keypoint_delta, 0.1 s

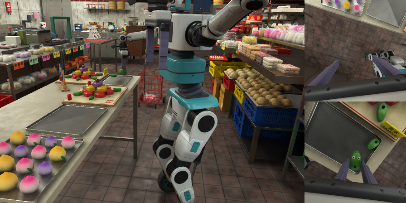R -218 406 1851, 0 100 0, -29 0 96, 39. L 16 144 809, 0 100 0, -30 0 95, 128. Base. Camera 467, 1 34 94, 100 -2 0

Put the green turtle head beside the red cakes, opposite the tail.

R485487447483500502515500498 L500500500 B500500500
